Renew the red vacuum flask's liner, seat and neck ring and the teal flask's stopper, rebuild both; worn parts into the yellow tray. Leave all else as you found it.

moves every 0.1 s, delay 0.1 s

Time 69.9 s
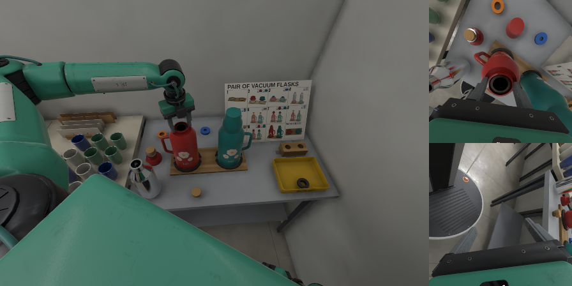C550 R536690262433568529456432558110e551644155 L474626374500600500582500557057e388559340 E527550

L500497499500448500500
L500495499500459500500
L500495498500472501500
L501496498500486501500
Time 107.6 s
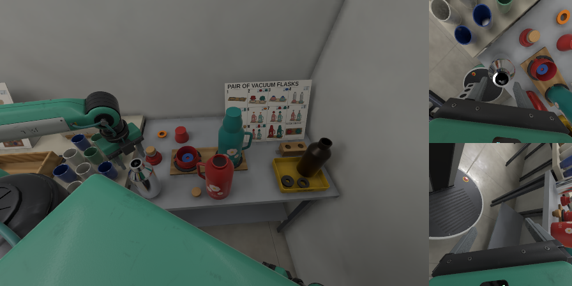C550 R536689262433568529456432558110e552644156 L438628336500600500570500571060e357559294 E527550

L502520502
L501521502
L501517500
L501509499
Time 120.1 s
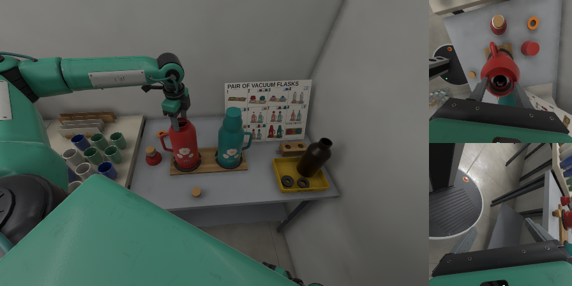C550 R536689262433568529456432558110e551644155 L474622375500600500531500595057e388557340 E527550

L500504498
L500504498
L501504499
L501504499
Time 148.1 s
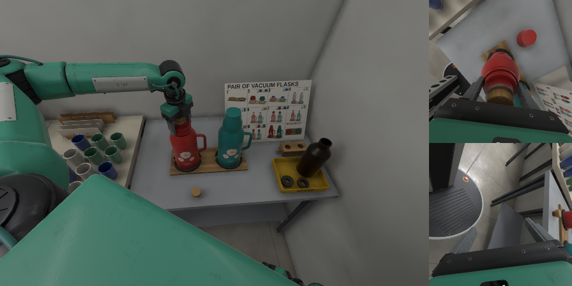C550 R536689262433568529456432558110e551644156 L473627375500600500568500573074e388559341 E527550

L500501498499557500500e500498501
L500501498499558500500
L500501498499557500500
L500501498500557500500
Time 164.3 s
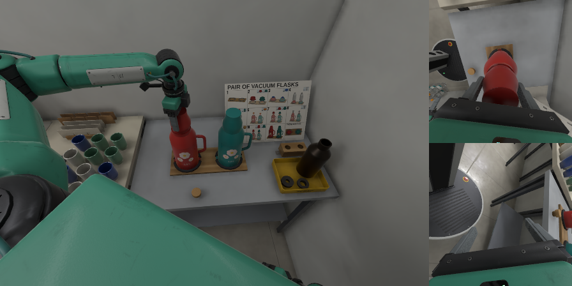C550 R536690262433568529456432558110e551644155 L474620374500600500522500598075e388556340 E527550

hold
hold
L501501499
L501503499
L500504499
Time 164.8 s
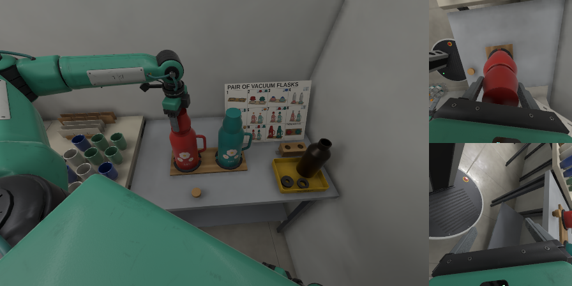C550 R536690262433568529456432558110e551644155 L474620374500600500522500598075e388556340 E527550

L500504498
L500504498
L501503498
L501503499
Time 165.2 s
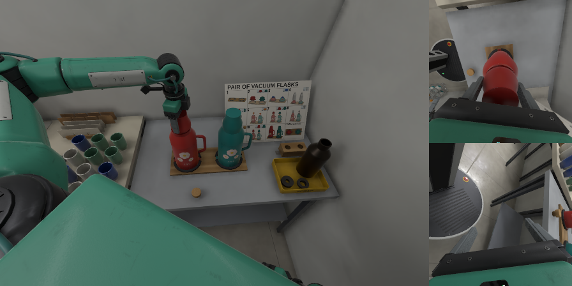C550 R536690262433568529456432558110e551644156 L473623374500600500522500598075e388557340 E527550

L501504499
hold
hold
hold
L500501499500512500500
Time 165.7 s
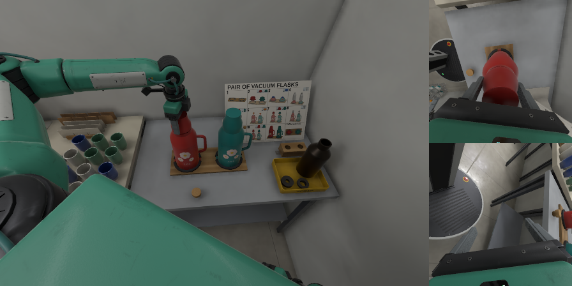C550 R536690262433568529456432558110e551644156 L474624375500600500522500598075e388558340 E527550

L500501499500527500500e501498500
L501501498500541500500
L501501498500550500500
L500501498500555500500
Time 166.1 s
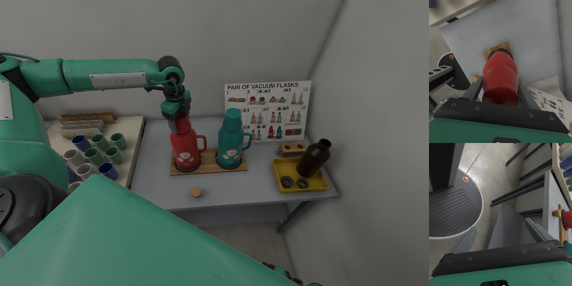C550 R536691262433568529456432558110e551644156 L474624375500600500553500585075e388557341 E527550

Re500501500 L500501499500556500500e501498500
L500501498500557500500
L501501498500558500500
L500501498500557500500
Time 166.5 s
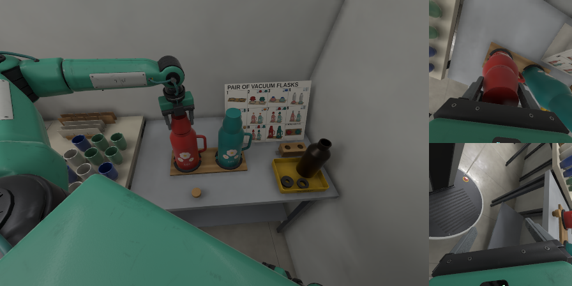C550 R536690262433568529456432558110e551644156 L474624375500600500595500532075e388557341 E527550

L500501498500557500500
Re500501500 L500501498500557500500e501498501
L500501498500557500500
L500501499500557500500
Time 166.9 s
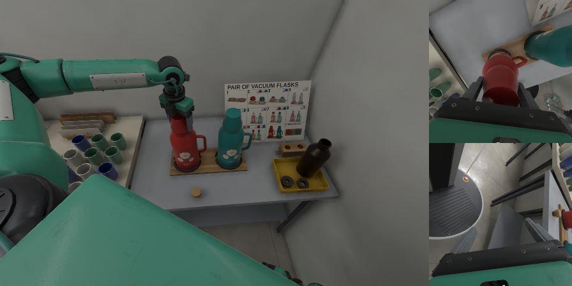C550 R536690262433568529456432558110e551644156 L474624375501600500582500443075e388557340 E527550

L500501499500557500500
L500501499500557500500e501498500
L500501498500557500500
L500501499500557500500
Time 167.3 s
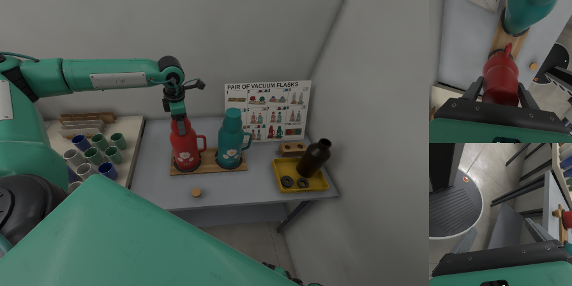C550 R536690262433568529456432558110e551644156 L474624375501600500515500401075e388557341 E527550

L500501499500557500500
L499501499500557500500
L500501499500557500500e502499501
L500501499500557501500
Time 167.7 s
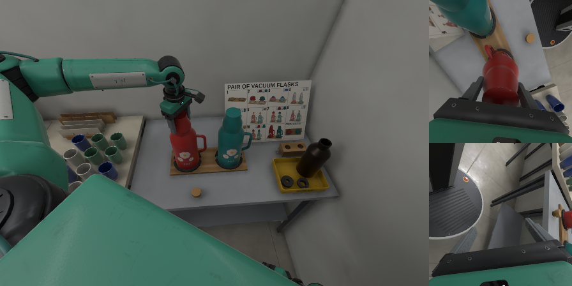C550 R536690262433568529456432558110e551644156 L474624375501600500438501421075e388557341 E527550

L500501499500557501500
L500501499500557500500
L500501499500557500500e501498500
L500501499500554500500
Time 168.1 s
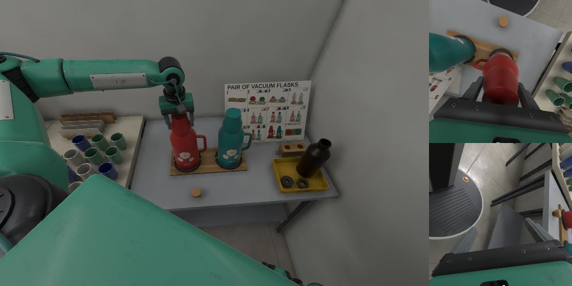C550 R536690262433568529456432558110e551644156 L474625375501600500400501491075e388557341 E527550

L500501499500550500500
L500501499500540500500
L500501499500528500500
L500501499500514500500
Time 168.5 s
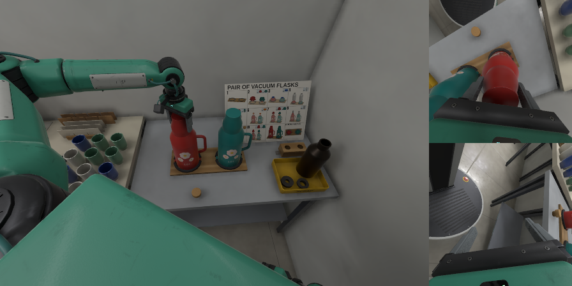C550 R536690262433568529456432558110e551644156 L473625374501600500415501553075e388557341 E527550

L501501499500505501512
hold
hold
hold
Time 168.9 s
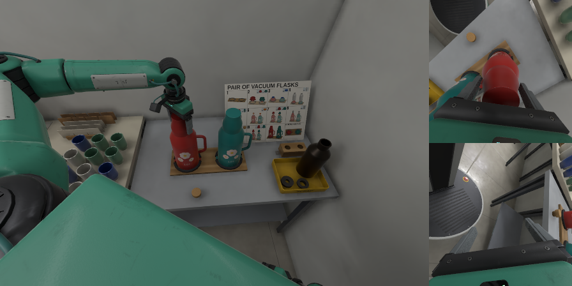C550 R536690262433568529456432558110e551644156 L474625374500600500426500567087e388557341 E527550

L500498498500498500500
L500498499500488500500
L500499499500476500500e499498499
L500499499501462500500
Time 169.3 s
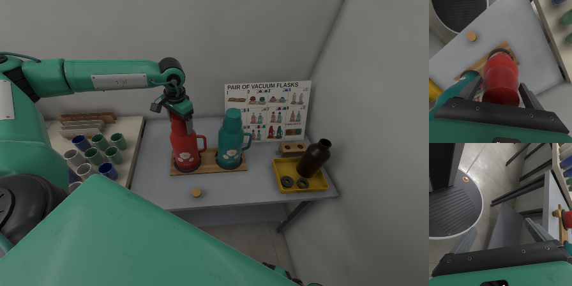C550 R536690262433568529456432558110e551644156 L474625374500600500424500565087e388557341 E527550

L501498499501453500500
L501498498500448500500
L500498498500447500500e501498500
L500499499500448500500
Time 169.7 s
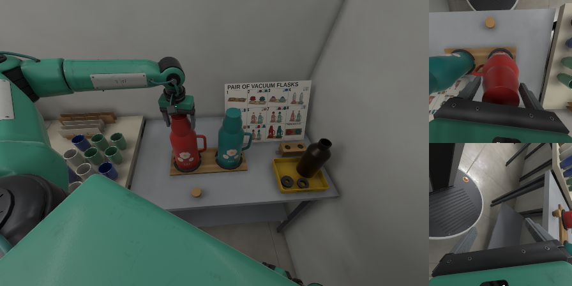C550 R536690262433568529456432558110e551644156 L474625374500600500400500504087e388557341 E527550

L501499499501452500500
L501499498500463500500
L500498498500475500500
L500499499500487500500
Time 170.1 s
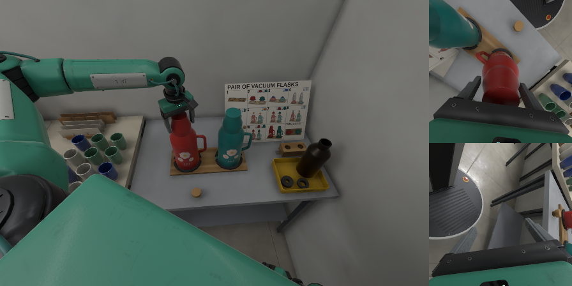C550 R536690262433568529456432558110e551644155 L474625374500600500419500441087e388557341 E527550

L500499499501496500460
L501499499501500500460
L501499499500500500460
L500499499500500500490
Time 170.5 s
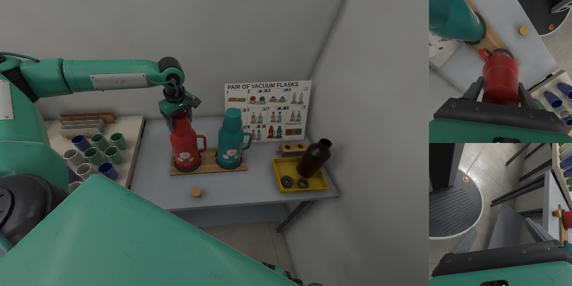C550 R536690262433568529456432558110e551644155 L473625374500600500427500432074e388557340 E527550

L500499498500503500490
L500499498500514500490
L501499499500527500500e502497501
L501499499500539500500
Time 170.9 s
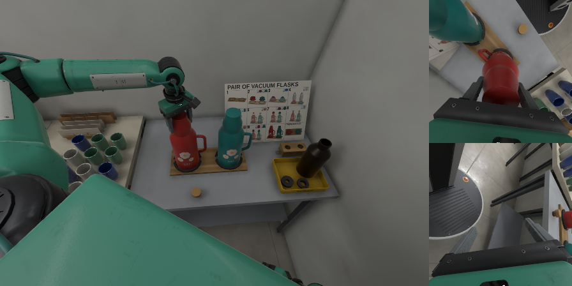C550 R536690262433568529456432558110e551644155 L473625374500600500421500438073e388557340 E527550

L501499498500545500500
L500499498500544500500
L500499499500538500500
L500499499500531500500
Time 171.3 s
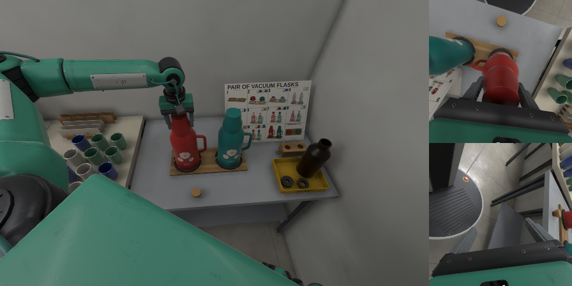C550 R536690262433568529456432558110e551644155 L474625374500600500400500493073e388557340 E527550

L501499499500527500500e502497501
L501499499500524500500
L501499499500522500500
L500499499500516500500
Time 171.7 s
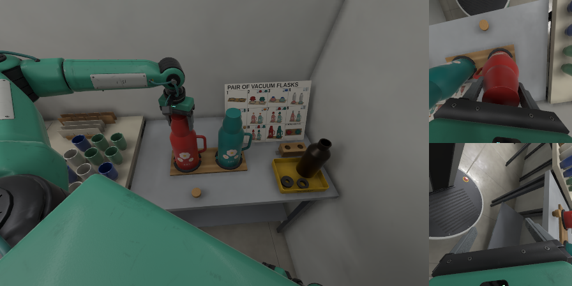C550 R536690262433568529456432558110e551644156 L474625375500600500405500533073e388557341 E527550

L500499499500499500500
L500499498
hold
hold
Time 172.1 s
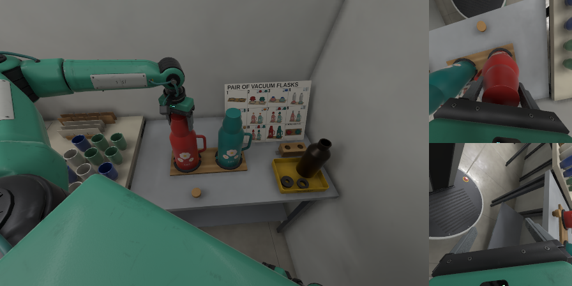C550 R536690262433568529456432558110e551644156 L473625375500600500407500536074e388557340 E527550

hold
L501499498500500500520
hold
hold
hold
